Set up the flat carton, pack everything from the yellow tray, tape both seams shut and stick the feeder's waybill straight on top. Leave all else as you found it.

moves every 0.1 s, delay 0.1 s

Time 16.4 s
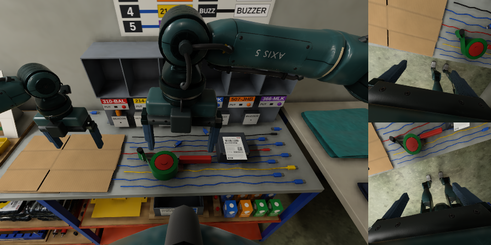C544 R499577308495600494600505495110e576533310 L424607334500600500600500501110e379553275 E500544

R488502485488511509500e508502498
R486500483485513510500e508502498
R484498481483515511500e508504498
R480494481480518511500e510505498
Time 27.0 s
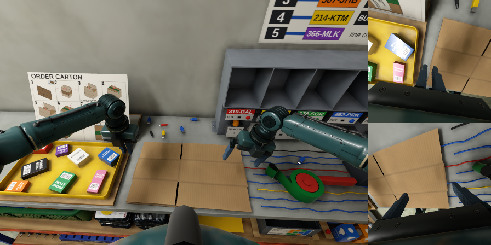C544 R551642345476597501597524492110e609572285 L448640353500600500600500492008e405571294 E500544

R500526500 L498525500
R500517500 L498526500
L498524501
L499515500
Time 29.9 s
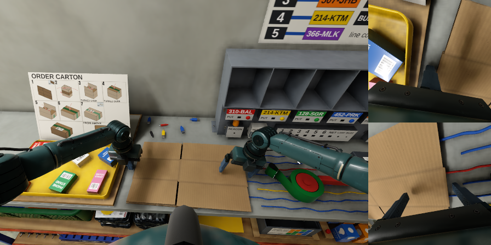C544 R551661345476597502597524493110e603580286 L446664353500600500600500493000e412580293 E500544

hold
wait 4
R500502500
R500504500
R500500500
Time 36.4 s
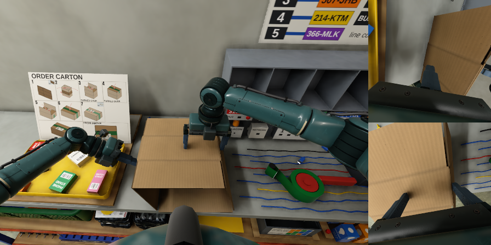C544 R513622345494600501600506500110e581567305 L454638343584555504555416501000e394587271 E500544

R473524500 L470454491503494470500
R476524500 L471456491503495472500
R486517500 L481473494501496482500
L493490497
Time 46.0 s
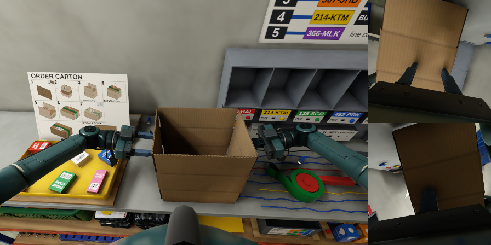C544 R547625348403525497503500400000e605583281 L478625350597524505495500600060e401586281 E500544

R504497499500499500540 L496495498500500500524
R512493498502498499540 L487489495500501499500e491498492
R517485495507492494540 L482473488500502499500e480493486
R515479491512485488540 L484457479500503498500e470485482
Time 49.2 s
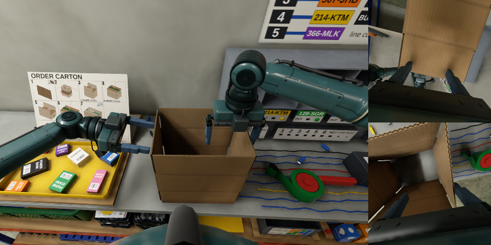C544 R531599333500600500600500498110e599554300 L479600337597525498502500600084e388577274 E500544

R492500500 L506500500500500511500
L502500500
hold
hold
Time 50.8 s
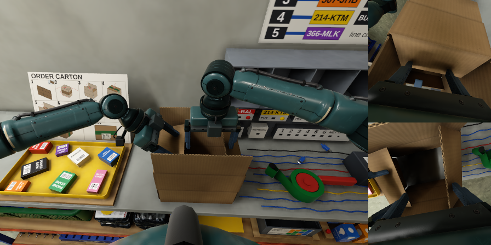C544 R518605333501600501600499498110e587558305 L496613339571571499502500600084e399566292 E500544

R489519500e493506501 L502511502
R490522500
R493524500
R495524499
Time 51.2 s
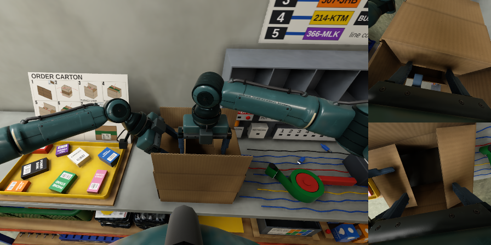C544 R514613333501600501600499499110e584561306 L496615339571570499502500600084e400567292 E500544

R498516499
hold
hold
hold
L496494501500501497460
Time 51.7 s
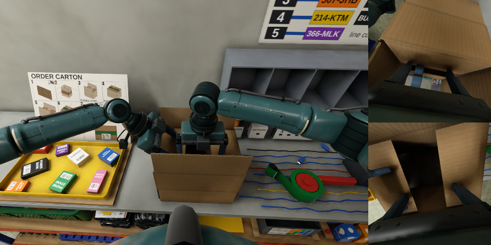C544 R513617333500600501600500499110e583563305 L496615339571570499502500600084e400567292 E500544

L492486503500502493500
L484484506499502485500
R500503500 L478487507498501477500
L473489509499500473500
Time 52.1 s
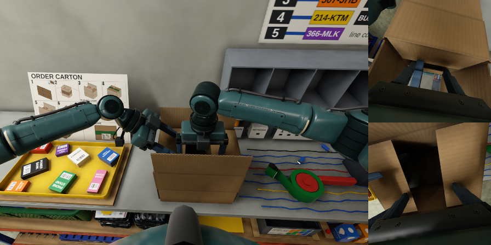C544 R513617333500600501600500498110e583563305 L491610341581559497504500600060e396572287 E500544

L472489509499500472500
L472488509499500472500
L473488510499500472500
L476490517499499476500
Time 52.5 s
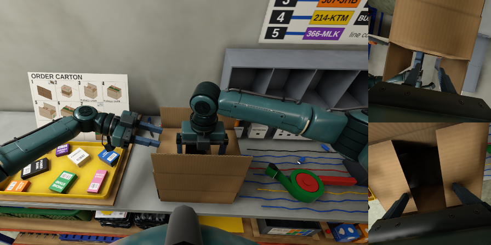C544 R513617333500600500600500498110e583563305 L480605344597522496504500600044e396582279 E500544

L482492526499499481500e529519511
L493495535499500490500e538511524
L502500539e541497534
L505500540500500500500e541484539
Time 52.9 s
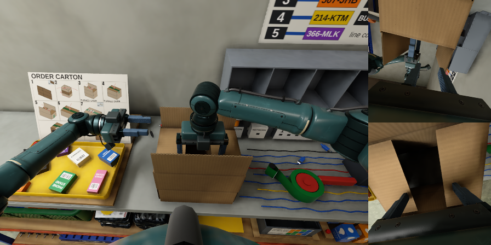C544 R513617333500600500600500498110e583563305 L473602356600500496504500600044e410586287 E500544

L504500526
L502500510
hold
hold
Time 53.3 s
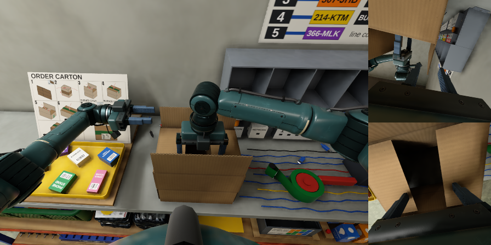C544 R513617333500600500600500498110e583563305 L475602364600500496504500600044e417582294 E500544

hold
hold
L500501501
hold
hold
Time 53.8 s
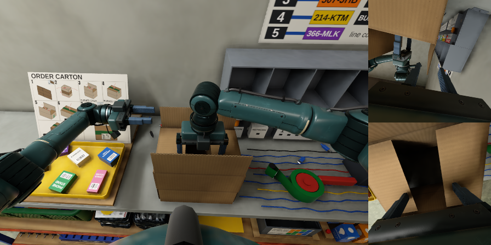C544 R513617333500600500600500498110e583563305 L475603364600500497503500600044e417582294 E500544

hold
L510500502500501500500
L520500503
L525500502
L523500500
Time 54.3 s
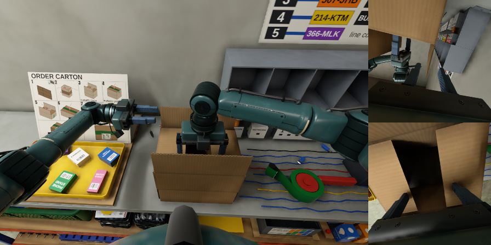C544 R513617333500600500600500498110e583563305 L480602365600500496504500600044e421582296 E500544

L523500499
L522500499
L514500499
L505500500
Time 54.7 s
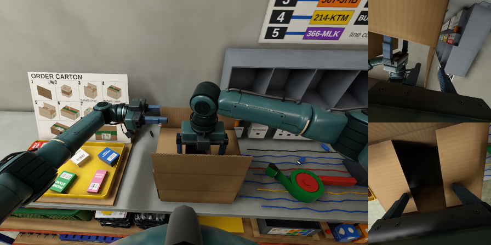C544 R513617333500600500600500498110e583563305 L488602365600500496504500600044e423584296 E500544

hold
hold
L500500500500500500460
L500500500500500500460
L500501500500500500460
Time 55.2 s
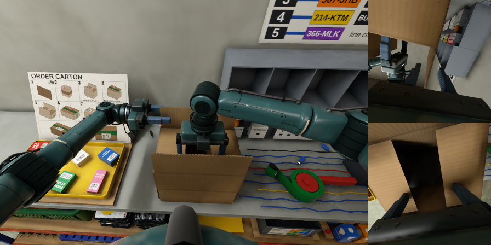C544 R513617333500600500600500498110e583563305 L490602365600500496504500600040e424584295 E500544

L500501500500500500464
hold
hold
hold
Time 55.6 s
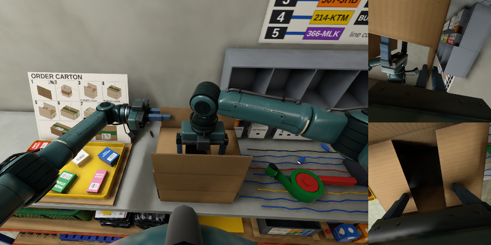C544 R513617333500600500600500498110e583563305 L490603365600500496504500600005e424584295 E500544

hold
hold
hold
L499500497510500499500
L499501492520500499500
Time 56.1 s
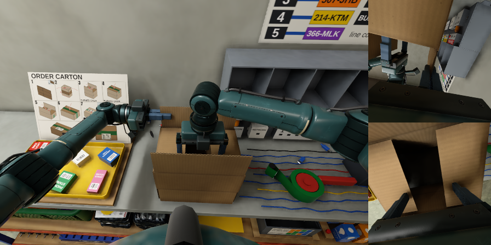C544 R513617333500600501600500498110e583563305 L490603365600500496504499600003e423585295 E500544

L499502490524500499500
L499502490525500499500
L499503489525500498500e491507490
L499504489525500498500
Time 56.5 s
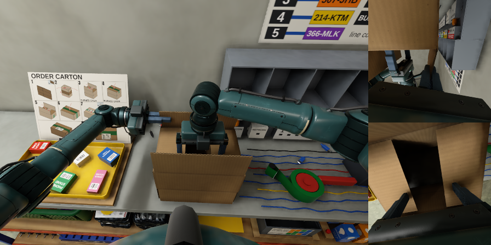C544 R513617333500600501600500498110e583563305 L490603360600500496504466594003e419588290 E500544

R501502500 L499505490525500498500
L499506490525500498500
L499507491525500498500
L499508492525501498500
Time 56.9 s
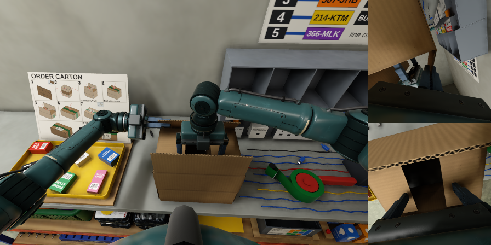C544 R513617333500600500600500498110e583563305 L489605357600500496503439580004e418591287 E500544

L499509493525501499500
L499509494525500498500
L500510495525500498500
L500509496523500499500
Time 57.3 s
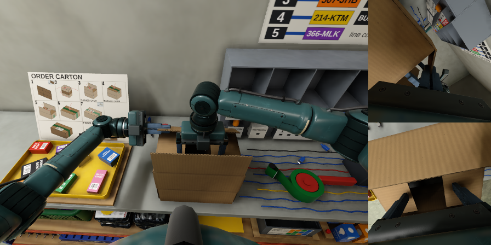C544 R513617333500600501600500498110e583563305 L489609353600500496502416554004e418594284 E500544

L500506498515500499500
hold
hold
hold
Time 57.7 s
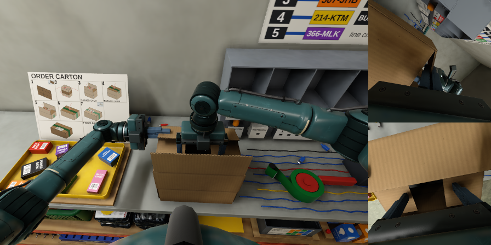C544 R513617333500600501600500498110e583563305 L489611352600500496501406535003e419596282 E500544

R501480500
R501457500
R500444500
R499446498500500500500e500473506
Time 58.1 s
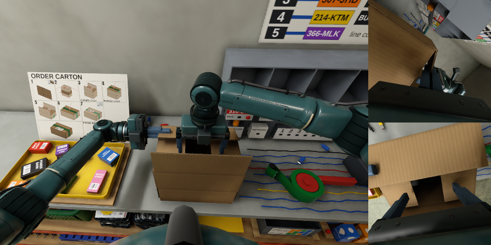C544 R513608333500600501600500498110e584559306 L489611352600500496501406535003e419596282 E500544

R495458491504500500500
R490472482509501499500
R484486472514501499500e495479504
R481494466518501499500e492480505
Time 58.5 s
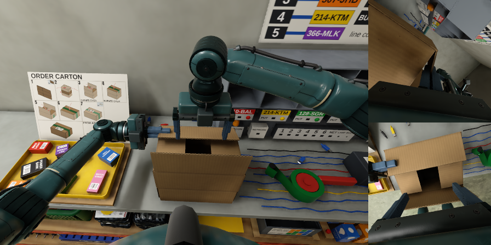C544 R511590329500600507600500498110e583550308 L489611352600500496501406535003e419596283 E500544

R480498463519501500500e482486506
R480500463518501500500e475481508
R483507472515501500500e472485507 Le498498501
R488515482511501500500
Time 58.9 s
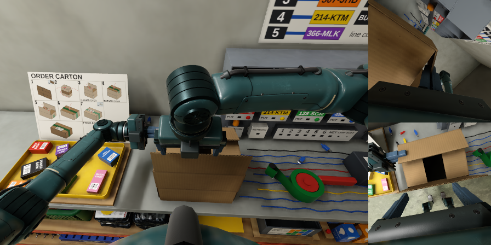C544 R502588312501593536600500496110e573540311 L489611352600500496501406535003e419595283 E500544

R494525495505500500500
R499530506
R501522516
R502510522
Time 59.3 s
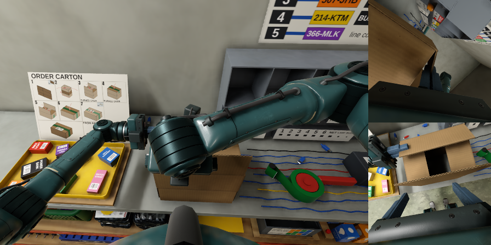C544 R500598311501590543600500496110e570545312 L489611352600500496501406535003e418595283 E500544

R501505524
R501506524
R501508524e504500499 L500500499
R502511524
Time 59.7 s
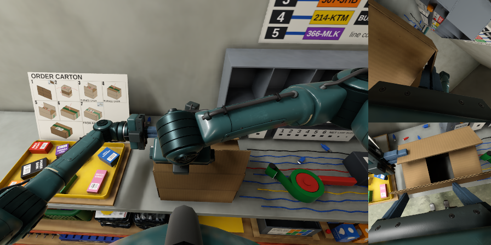C544 R500602321501591542600501497110e574546311 L489611353600500497501406535003e418595283 E500544

R502514523e503511498
R502517521
R503516521
R503515522
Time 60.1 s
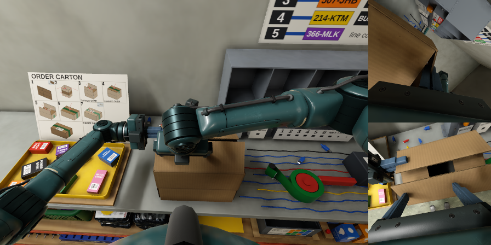C544 R500607328501591542600501497110e575550310 L489612353600500497501406535003e418595283 E500544

R502517519
R502519514
R502514509
hold
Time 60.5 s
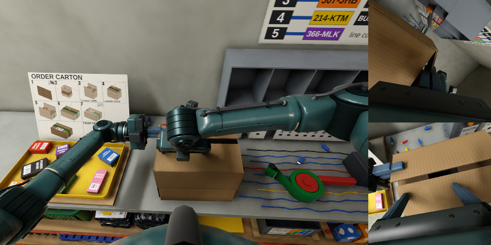C544 R501614335501591542600501497110e575553310 L489612353600500497501406535003e418595283 E500544

hold
hold
R500497500 L501497499494502500500
R500493499 L501494501487502500500
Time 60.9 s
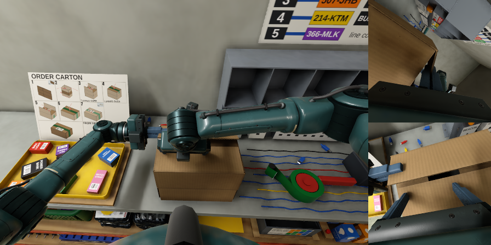C544 R501614336501591542600501496110e575553310 L489612353600500497501407536003e418595283 E500544

R500490499 L500492502484501500500
R500490498 L500493503484501500500
R500491493 L500493503484501500500
R500493488 L500493504484501501500
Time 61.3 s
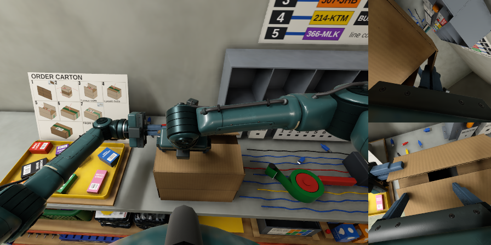C544 R501611335501591542600501496110e575552310 L489609354600500497502416554003e418594284 E500544

R500494485e498495501 L500494505484501501500
R499494486 L499495506485500501500
R499496491 L500496503491500500500
L500498501497500500500
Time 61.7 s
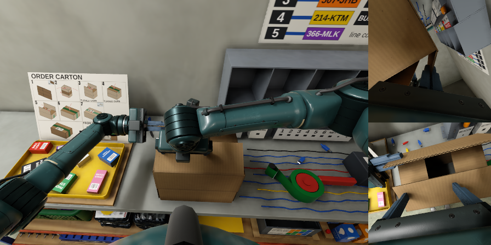C544 R501607330501590543600501496110e575550310 L489606356600500496503433574003e418592286 E500544

hold
hold
L500500500
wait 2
L500499499
hold
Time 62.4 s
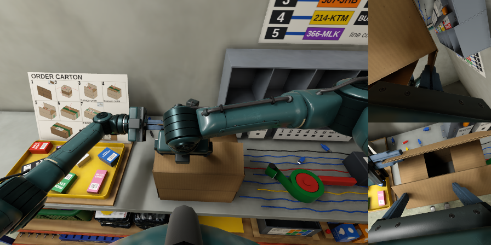C544 R501607329501590543600501496110e575550310 L489606356600500496503433575003e418592286 E500544

hold
L500500500
R500500499500500499460 L500500500500500500537
R500497497500500499460 L500500500499500500500
R500493494500500500460 L499500501498500500500
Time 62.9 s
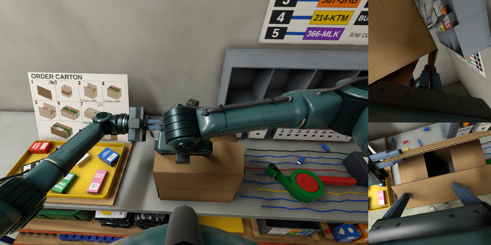C544 R501607329502590543600500496110e575550310 L489606356600500496503433575013e418592286 E500544

R499489491 L497500501498500500500
R499486490 L493499501498500500500
R499480489500500500460 L482500501
R500474490500500500460 L471500502499500501500
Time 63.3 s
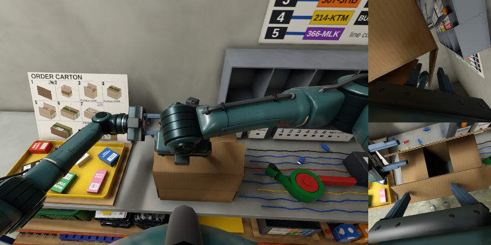C544 R500603325501590543600500496097e574548311 L488605356600500496503435576040e417592286 E500544

R504465493499500500464 L468497502497500501500
R511460497498500500500e510476499 L471492502493499502500e481490499
R529472501494500500500 L479485502485498505500
R546490504491499500500 L487478501477498508500
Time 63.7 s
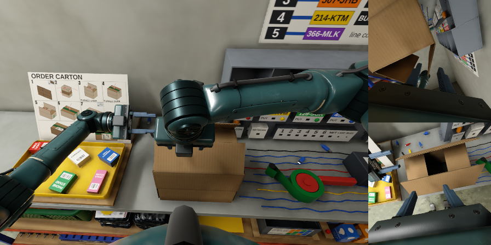C544 R503589322501591541600501496061e577541311 L476604356600501496504440580040e412589285 E500544

R556501506489499500500 L493475501472498509500
R559504507488499500500 L493475501472497510500
R559504507488499500500 L492476499472497510500
R559503507488499500500 L491478497475498510500
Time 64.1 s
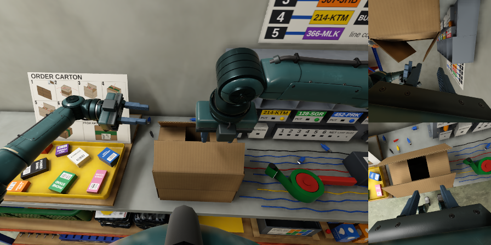C544 R524587325500596528600500497052e598541302 L471594357599513498506473596040e402582285 E500544

R559503506488499500500 L490485492489505512500
R559503507488499500500e533498468 L488492488504513514500
R559503507488499500500 L487498485513518515500
R555502506489499500500 L486501483516519516500
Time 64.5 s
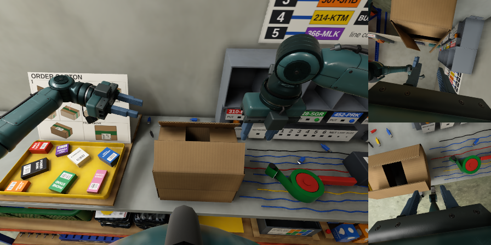C544 R552588328499600508600501499052e619541284 L466587353594532486518490598040e397571288 E500544

R534501503 L486502483517519516500
R512501501498500499500 L485502483517520515500
L484502484516520515500e494482502
L483503485516519516500
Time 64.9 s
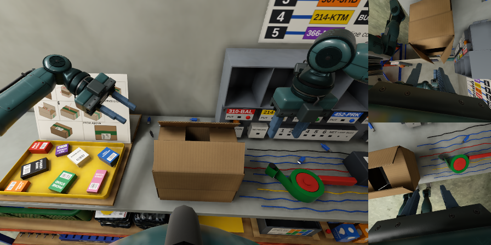C544 R564588329499600500600501500052e622542281 L460588346577557473548475584040e395564290 E500544

R500500500 L484502485516519516500
L484501485516520515500
L484501486516520515500
L483501487516519516500
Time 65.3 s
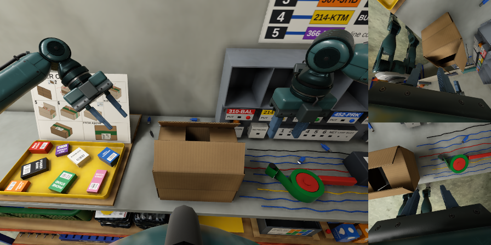C544 R564588329500600500600500500052e622542281 L454589340556577470572472563040e393560290 E500544

L483500487516519516500
L483499487516519515500
L483500488516520515500
L483499489516520515500
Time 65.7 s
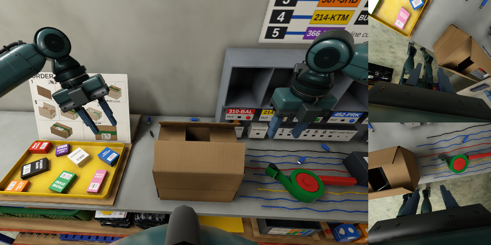C544 R564588329500600501600500500052e622542281 L447589335529593478592479534040e389555287 E500544

L484499489516519516500
L485499490515518515500
L490499494510511509500
hold
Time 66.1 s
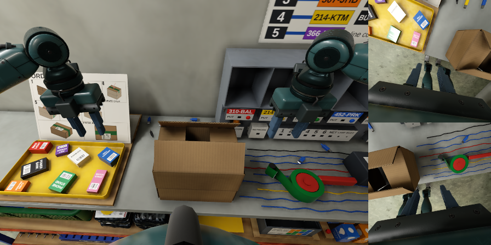C544 R564588329500600501600500500052e622542281 L440588330501600499600499501040e384552283 E500544

L500500500
hold
hold
hold
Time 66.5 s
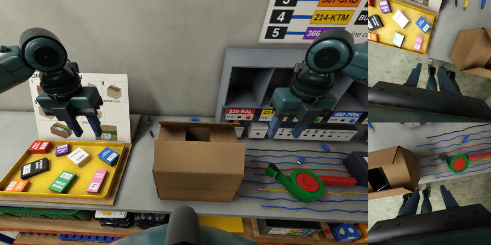C544 R564588329500600501600500500052e622542281 L439588330500600500600500500040e384552282 E500544

R522513502500516500500
R545527504500532500500
R557534504500539500500
R555533504500539500500
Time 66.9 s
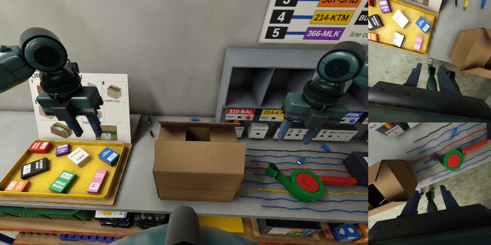C544 R576596331500600500596500471052e625543275 L439588330500600500600500501040e384552282 E500544

R554533505500539500500
R554533505500539500500
R555533504500539499500e507501483
R555533504500538499500
